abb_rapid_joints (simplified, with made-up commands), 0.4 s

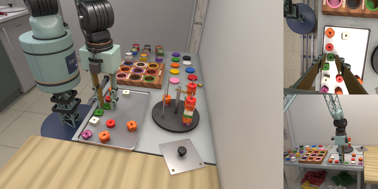R joints 41 39 120 0 21 54, 524 -427 892, 0 0 -100, 100 -8 0, 42. Torso joints 153. Camera 768 -981 1365, -14 79 -59, 98 18 1
MoveAbsJ [40.7,39.4,120.1,-0.5,20.6,54.3], v10, fine, tool0;
g_MoveTo 41.6;
Set_torso [153.0];

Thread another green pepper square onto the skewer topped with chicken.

MoveAbsJ [40.8,39.4,120.2,-0.5,20.4,54.3], v10, fine, tool0;
g_MoveTo 29.6;
